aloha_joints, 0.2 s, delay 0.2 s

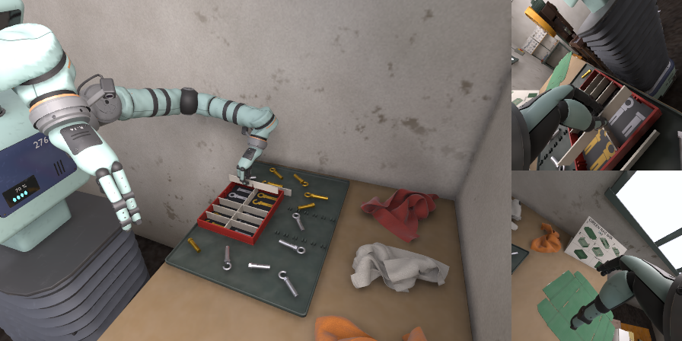R joints 140 57 -97 115 -118 109 -107, 437 -98 1183, 0 0 -100, 89 -45 0, 81, tips 13 -10 103, 18 89 104, 3 90 105. L joints 30 73 -26 85 146 -107 -60, 414 400 871, -1 2 -100, 22 97 2, 0, tips 13 -34 105, 20 -46 105, 6 -44 105. Torso joints 242. Camera 734 -326 1439, -30 77 -56, 94 34 -4
[0.530, 1.275, -0.449, 1.477, 2.543, -1.865, -1.044, 0.00, 0.013, -0.034, 0.105, 0.020, -0.046, 0.105, 0.006, -0.044, 0.105, 2.439, 0.999, -1.685, 2.009, -2.068, 1.896, -1.870, 1.00, 0.013, -0.010, 0.103, 0.018, 0.089, 0.104, 0.003, 0.090, 0.105, 0.242]

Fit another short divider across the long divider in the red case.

[0.446, 1.312, -0.397, 1.663, 2.299, -1.679, -0.990, 0.00, 0.013, -0.040, 0.103, 0.019, -0.043, 0.104, 0.005, -0.041, 0.104, 2.439, 0.999, -1.685, 2.007, -2.068, 1.896, -1.870, 1.00, 0.013, -0.010, 0.103, 0.018, 0.089, 0.104, 0.003, 0.090, 0.105, 0.242]
